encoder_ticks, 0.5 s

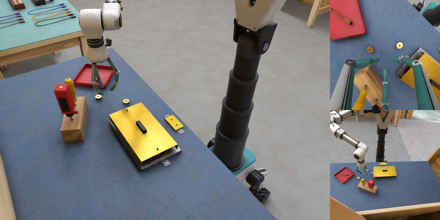R joints 77 58 -102 110 76 -71 -36, 516 -296 96, -1 2 -100, -1 100 2, 37, tips 0 -25 200, 22 12 200, -21 13 200. Torso joints 531. Base. Camera 885 591 808, -45 -59 -67, -79 61 0
2924,2708,890,3294,2911,1242,1638,37,0,-25,200,22,12,200,-21,13,200,531,0,0,2048

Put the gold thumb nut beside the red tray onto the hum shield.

2900,2737,844,3208,2903,1321,1063,37,0,-26,200,22,12,200,-21,13,199,530,0,0,2048
